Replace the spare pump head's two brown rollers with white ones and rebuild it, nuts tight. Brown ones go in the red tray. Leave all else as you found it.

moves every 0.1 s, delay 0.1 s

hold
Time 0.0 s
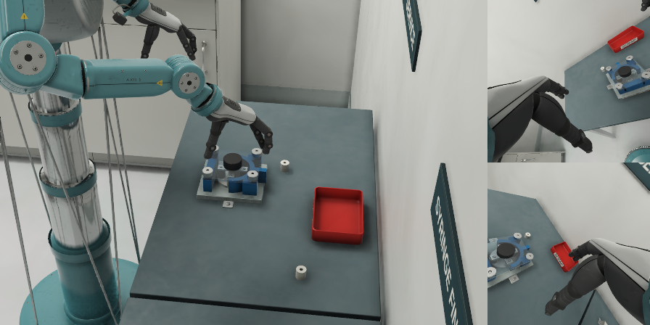C537 R501715540500600500597500525096t515488623i521606624m504606625e413647507 L459704618500600500403500475096t515512623i521394624m504394625e398663676

hold
hold
Re500502499 Le501503500
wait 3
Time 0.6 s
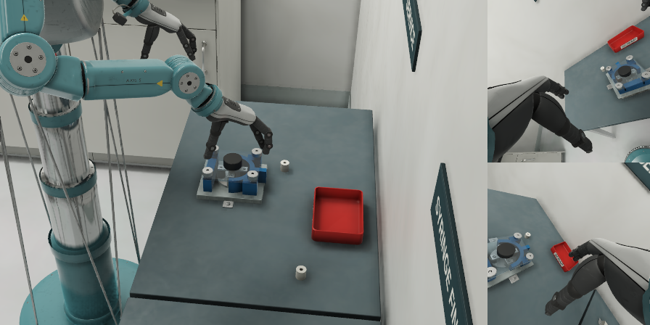C537 R501715540500600500597500525096t515488623i521606624m504606625e413647507 L459704618500600500403500475096t515512623i521394624m504394625e399664676

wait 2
Le514496507
Le527491514
Le532487515
Le531485512
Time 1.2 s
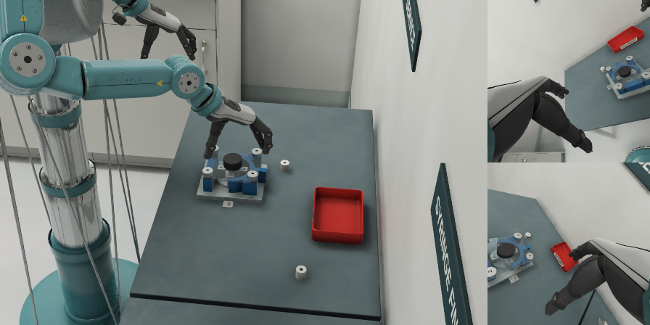C537 R501715540500600500597500525096t515488623i521606624m504606625e413647507 L459704618500600500403500475096t515512623i521394624m504394625e404662679

L500500500e531484510
Le531482508
Le522486505
hold
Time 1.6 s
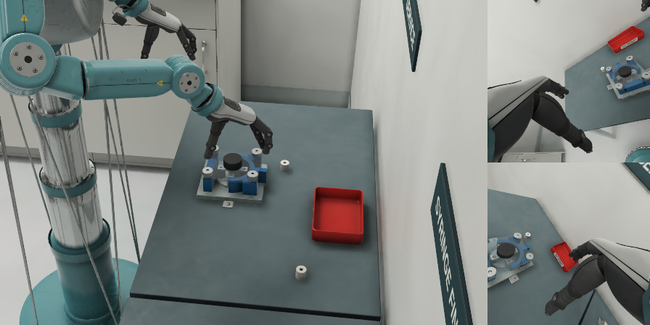C537 R501715540500600500597500525096t515488623i521606624m504606625e413647507 L459705618500600500403500475096t515512623i521394624m504394625e417655684

L500500500
hold
hold
hold
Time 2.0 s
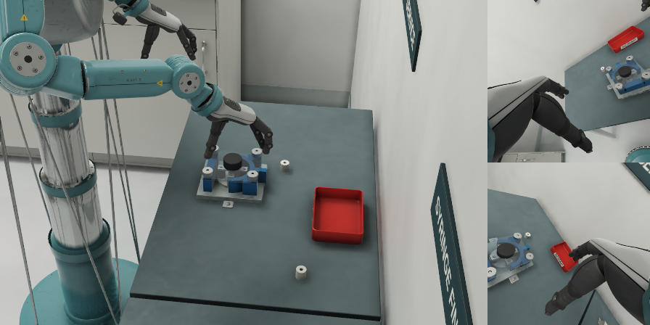C537 R501714540500600500597500525096t515488623i521606624m504606625e413647507 L459704618500600500403500475096t515512623i521394624m504394625e419654684

B501499497
B503493487
B506484471
B509476455
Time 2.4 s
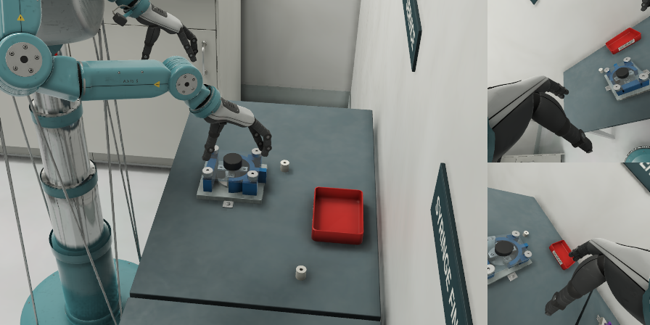C537 R500714536500600500598500522096t515488623i521606624m504606625e412647505 L460704615500600500402500478096t515512623i521394624m504394625e421654683

B512470444
B513466437
B513465434
B512467437
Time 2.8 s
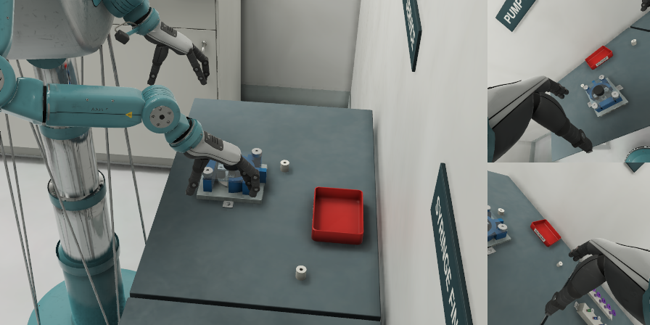C537 R493715504500600500600500504096t515488623i521606624m504606625e402647491 L468705589500600500400500496096t515512623i521394624m504394625e440654665

B511471446
B508478458
B505486473
B502495489
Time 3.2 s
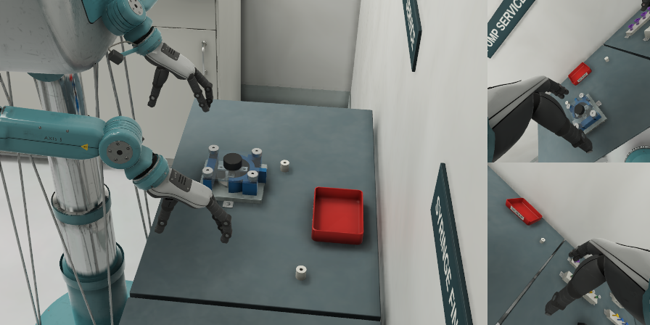C537 R481715478500600500599500489096t515488623i521606624m504606625e388647479 L470705566500600500401500511096t515512623i521394624m504394625e455654644

hold
hold
hold
hold
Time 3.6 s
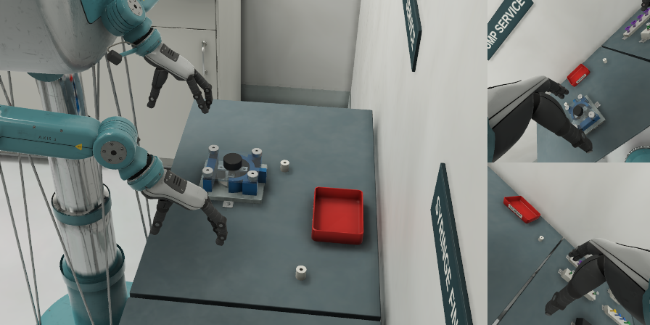C537 R480714478500600500599500488096t515488623i521606624m504606625e386647478 L470704566500600500401500512096t515512623i521394624m504394625e456654642

hold
hold
hold
hold
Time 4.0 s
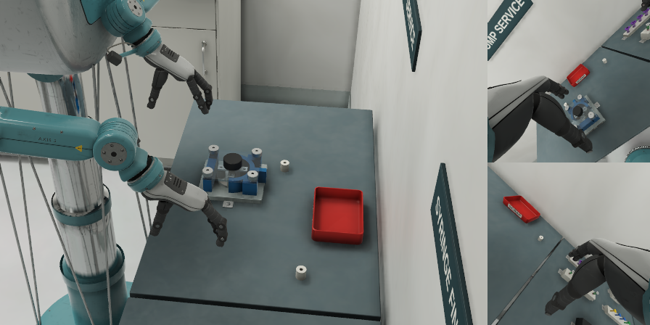C537 R480715478500600500599500488096t515488623i521606624m504606625e386647478 L470704566500600500401500512096t515512623i521394624m504394625e456654642

hold
Li501500500m501500500
Li502500500
Li502500500m502500500
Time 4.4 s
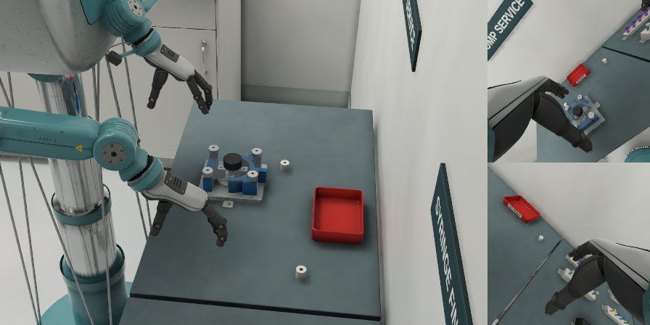C537 R480715477500600500599500488096t515488623i521606624m504606625e386647478 L470704566500600500401500512096t515512623i522395624m505394625e456654642

hold
hold
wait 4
Ri501500500m501500500
Ri502500500m502500500
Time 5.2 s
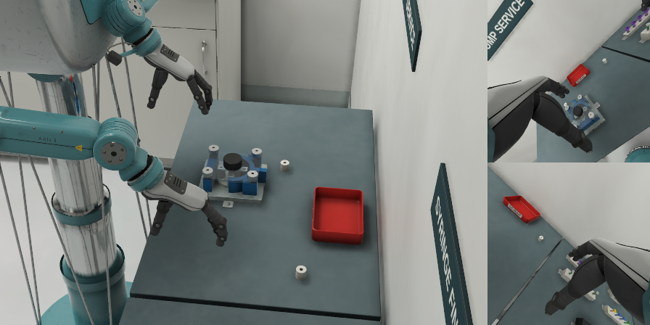C537 R480715477500600500599500488096t515488623i522605624m505606625e386647478 L470704566500600500401500512096t515512623i523394624m506394625e456654642

Ri502500500
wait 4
B499500500
B492500501
B481500501
B476500501
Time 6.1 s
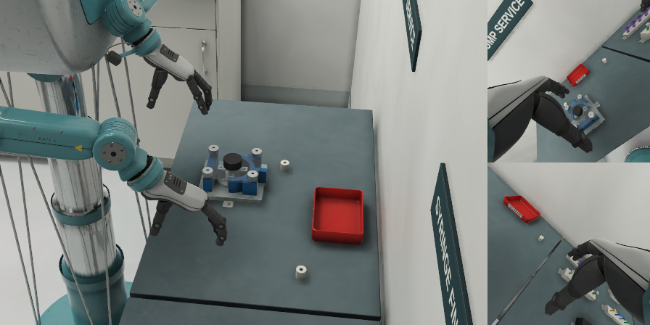C537 R480715478499600500599501488096t515488623i523606624m506606625e385647478 L469705566500600500401500512096t515512623i523394624m506394625e455654642

B482500501
hold
hold
hold
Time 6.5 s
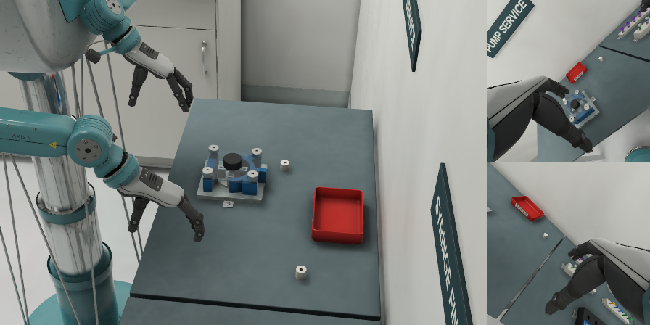C537 R470714479500600500599500488096t515488623i523606624m506606625e378647479 L459704567501600500401501512096t515512623i523394624m506394625e447654643

hold
hold
hold
hold
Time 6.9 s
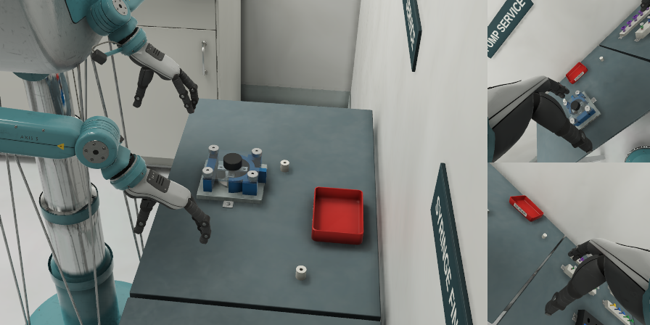C537 R472714479500600500599500488096t515488623i523606624m506606625e379647479 L462704567500600500401500512096t515512623i523394624m506394625e448654643

hold
hold
hold
R500501507t500502501i500494501m500497500 L503502504500505500500t500498501i500506501m500503500
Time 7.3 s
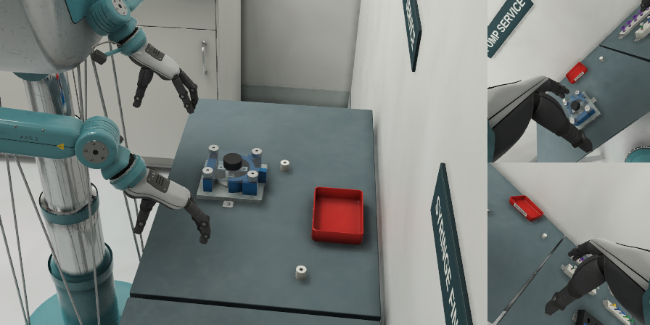C537 R473715479500600500599500488096t515488623i523606624m506606625e379647479 L462705567500600500401500512096t515512623i523394624m506394625e448654643

R503504517500499500500t500508501i500489501m500492500 L511505509500512500500t500492501i500511501m500508500
R507509532500497500500t500512501i501486501m500488500 L522510517500522500500t500488501i501514501m500512500
R509512545500496500500t500513501i501488500m500488500 L531514525500532500500t500487501i501512500m500512500
R510514554500495500500i500489500m501488500 L535516530500538500500i500511500m500512500e529467551
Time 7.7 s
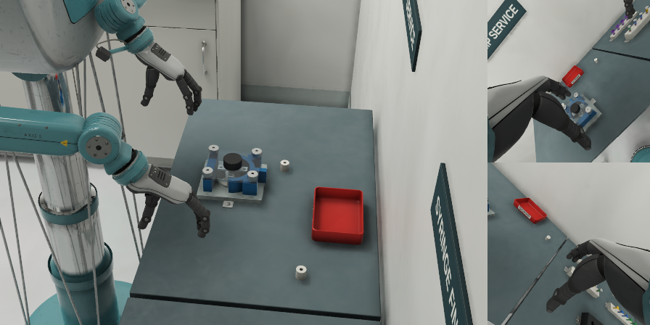C537 R473716486500600500600500490088t515494624i523594626m506599625e379650483 L466707570500600500404500529087t515506624i523406626m506402625e452651651

R511515558500495500500i500489500m501488500 L537517532500541501500i500511500m500512500e529460545
R511516559500495500500t500503498i500489500m500488500 L539518532500543501500t500497498i500511500m500512500e528456533
R511515556500495499500t500507499i500488500m500488500 L538518531499542501500t500493499i500512500m500512500e530452516
R509513547500495499500t500510500i500495500m500488500 L533514527499535501500t500490500i500505500m500512500e529456498
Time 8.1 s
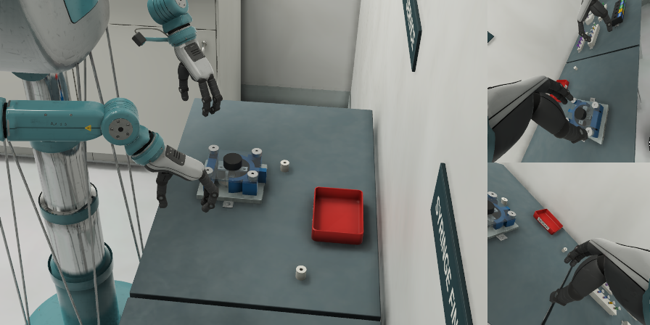C537 R477723510500600500600500498062t515504625i524580626m507583625e384659497 L481714584500600501436499577062t515496625i524420626m506417625e463636669

R507510538500496500500t500511500i500495500m500495500 L527510521499527501500t500489500i500505500m500505500e528458481
R506509533500497500500t500511500m500495500 L523510517499523500500t500489500m500504500
R505508529500497500500t500499500m500499500 L524507515499521499500t500501500m500501500e521466457
R504507525t500504499i500496499m500495499 L522505514500518499500t500496499i500504499m500505499e510484469
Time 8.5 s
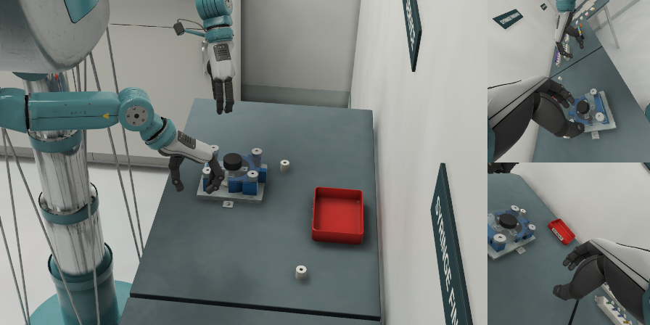C537 R481727528500600499600500504041t515516625i524572626m507573625e388664508 L492720594500600500476500597041t515484625i524428626m506427625e475618662

R504506522500498500500t500503500i500499500m500499500 L513506513501516501500t500497500i500501500m500501500e502499483
R504505521501498500500t500505500 L511507512501515501500t500495500e498508490
R503505521501498500500t500501500 L512507512500515500500t500499500m500499500
R504505520500498500500t500507499i499497499m500497499e508501505 L512507511500514500500t500493499i499503499m500503499
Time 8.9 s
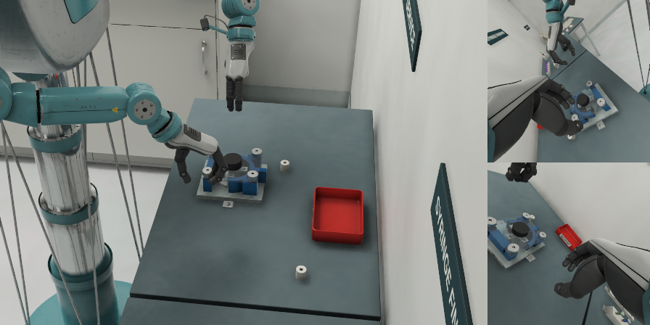C537 R482730538500600500600500507035t515520624i524570625m507570625e391665514 L500722599500600500501500600035t515480624i524430625m506429625e478615653

R504505518t500502500i500501500m500501500e511499499 L512506509500513500500t500498500i500499500m501500500e494517491
R503504513500499500500i500501500m500501500e509499497 L509505507501510500500i500499500m500499500e494515494
hold
L500500500500501500500
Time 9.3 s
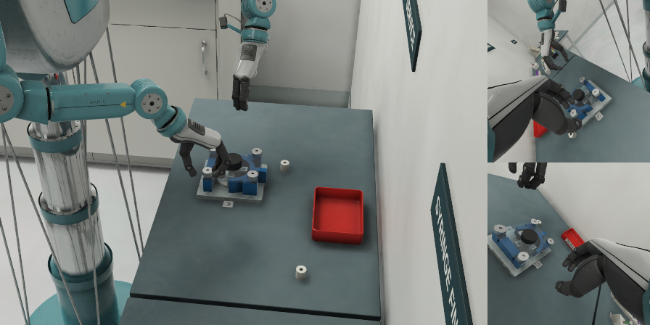C537 R484732545500600500600500509033t515523624i524570625m507570625e395665516 L505725604500600500519500598032t515477624i524430625m507430625e475621650

hold
L500500500
hold
hold
hold
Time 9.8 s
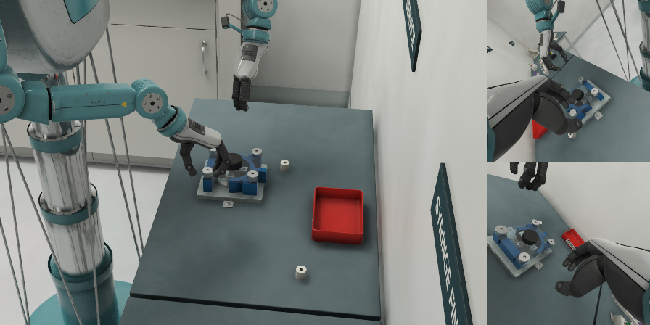C537 R484732545500600500600500509033t515522624i524571625m507571625e395665515 L505725604500600500520500598033t515478624i524429625m506429625e475622650

Re499503499 L500499500e502499502
Le503498503
R500499500e498507498 Le504498503
Re498508498 Le504499503
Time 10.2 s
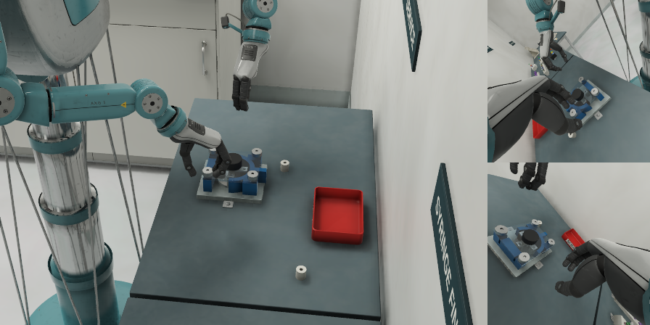C537 R484732545500600500600500509033t515522624i524571625m507571625e395667515 L505725604500600500520500598033t515478624i524429625m506429625e476621650

Re498509498 Le504499504
Re498510498 Le504499505
Re498512497 Le505499505
Re499513497 Le505499505
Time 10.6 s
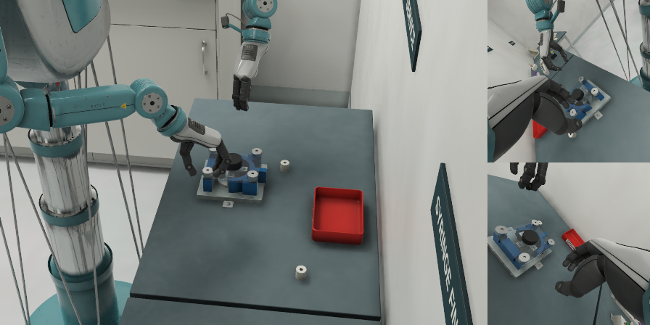C537 R484732546500600500600500509033t515522624i524571625m507571625e394670514 L505725604500600500520500598033t515478624i524429625m506429625e477621652

Re499514497 Le505499505
Re499515497 Le504499505
Re499516497 Le504500505
Re500517497 Le504500505
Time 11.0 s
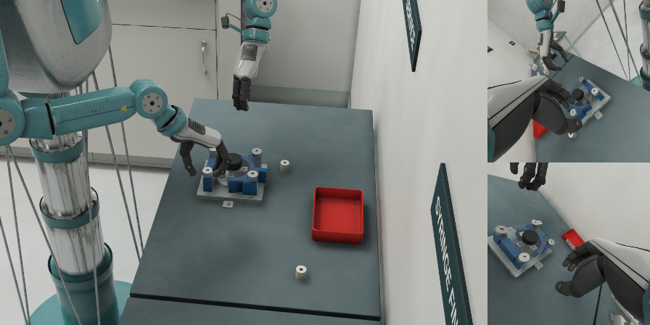C537 R484732545500600500600500509033t515522624i524571625m507571625e393676513 L505725604500600500520500598033t515478624i524429625m506429625e479621654

Re500518497 Le503501506
Re501519497 Le503501507
Re501520497 Le503501507
R500499500e502520498 L500499500e502502506
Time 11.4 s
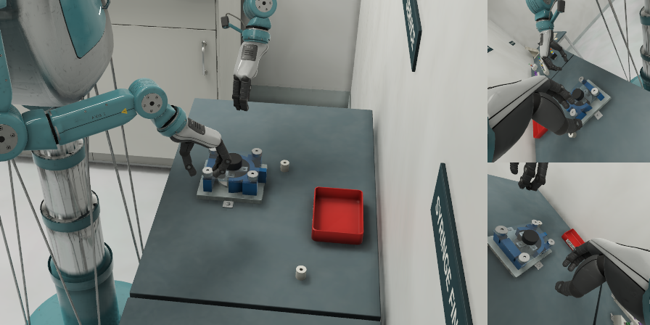C537 R484732546500600500600500509033t515522624i524571625m507571625e393684512 L505725604500600500520500598033t515478624i524429625m506429625e481621657

Re502520498 Le502502506
Re503520498 Le501503506
Re504520498 Le501504506
Re504520499 Le500504506
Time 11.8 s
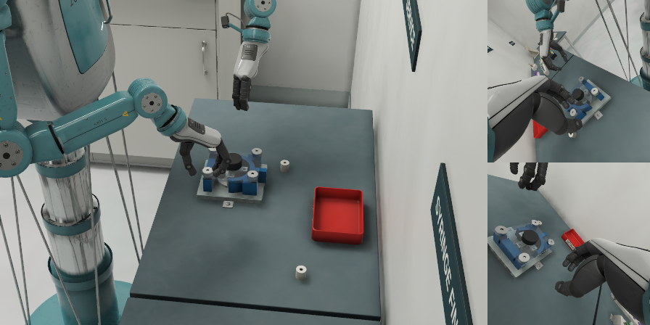C537 R484732545500600500600500509033t515522624i524571625m507571625e394692511 L505725604500600500520500598033t515478624i524429625m506429625e481622659

Re505520499 Le500504506
Re506520499 Le500504506
Re506520499 Le500504505
Re507520500 Le499504505
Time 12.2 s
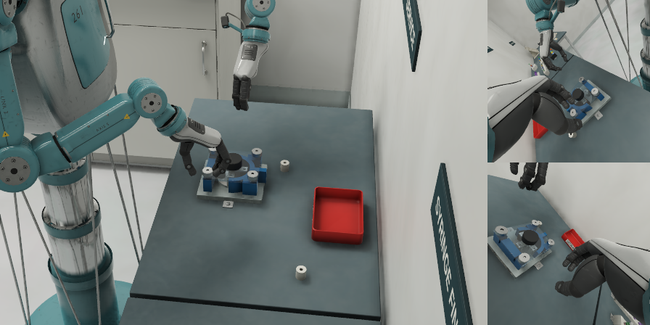C537 R484732546500600500600500509033t515522624i524571625m507571625e397701511 L505724604500600500520500598033t515478624i524429625m506429625e481624662

Re507520500 Le499504505
Re508520500 Le499505505
Re509520500 Le499505504
Re510520501 Le498505504
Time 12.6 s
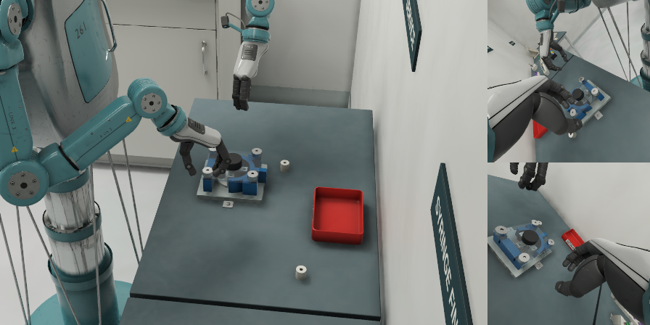C537 R484732546500600500600500509033t515522624i524571625m507571625e400709511 L505724604500600500520500598033t515478624i524429625m506429625e481625664

Re511520501 Le498505504
Re511520501 Le498505504
Re512520501 Le498506504
Re513520502 Le498506504
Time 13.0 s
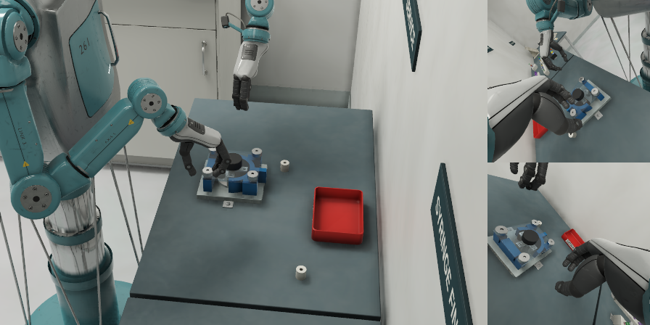C537 R484732545500600500600500509033t515522624i524571625m507571625e404718511 L505724604500600500520500598033t515478624i524429625m506429625e480627666

Re514520502 Le497506504
Re515520502 Le497506504
Re516520503 Le497507504
R500501500e516519503 Le497507504
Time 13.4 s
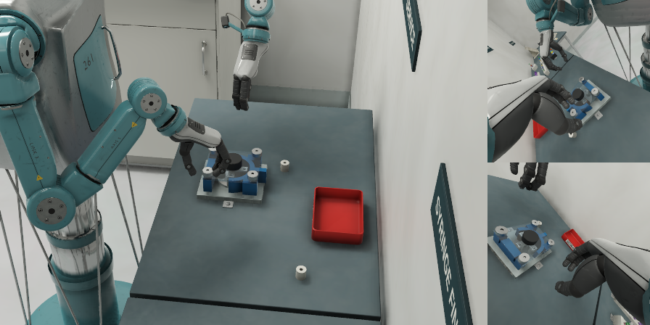C537 R484732546500600500600500509033t515522624i524571625m507571625e410726512 L505724604500600500520500598033t515478624i524429625m506429625e479630668

Re517518503 Le497507503
Re518518503 Le497507503
Re519518504 L500501500e496507503
R500500500500500500500e520516502 Le496507503
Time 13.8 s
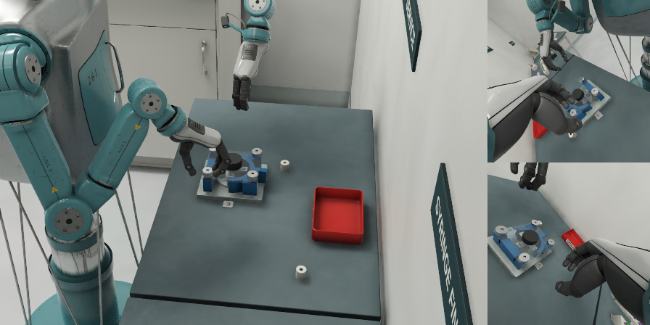C537 R484732545500600500600500509033t515522624i524571625m507571625e417734513 L505724604500600500520500598033t515478624i524429625m506429625e477632670

R500500501e522509487 Le497506503
Re525499469 Le497505502
Re526490458 Le498505502
Re523487460 Le498505501
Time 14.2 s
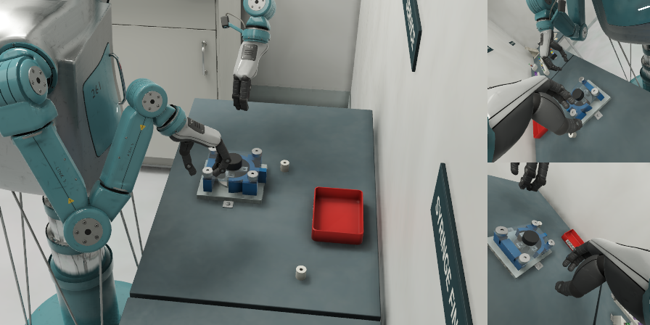C537 R484732546501600500600499509033t515522624i524571625m507571625e427738508 L505725604500600500520500598033t515478624i524429625m506429625e476635671

Re518489471 Le498504501
R500501500e514492481 L500501500e499504501
Re511494486 Le499504501
Re509495489 L500501500
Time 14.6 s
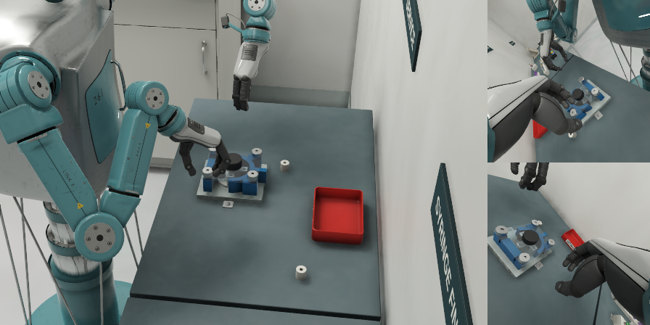C537 R484732546500600500600500509033t515522624i524571625m507571625e435733495 L505725604500600500520500598033t515478624i524429625m506429625e475636671

hold
Re503498496
hold
hold
